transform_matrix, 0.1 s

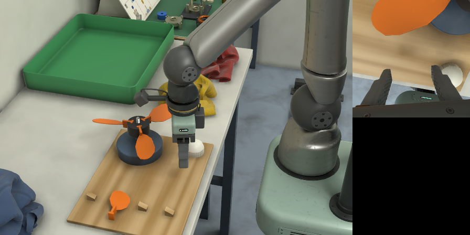R 309 205 65, 0 0 -100, 29 -96 0, 58. Camera 74 1066 816, 22 -77 -59, -96 -27 -1
matrix: 0.957 0.290 0.001 0.309 0.290 -0.957 -0.004 0.205 0.000 0.004 -1.000 0.065; gripper: 0.058

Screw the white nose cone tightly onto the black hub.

matrix: 0.967 0.257 0.001 0.308 0.257 -0.967 -0.004 0.192 0.000 0.004 -1.000 0.066
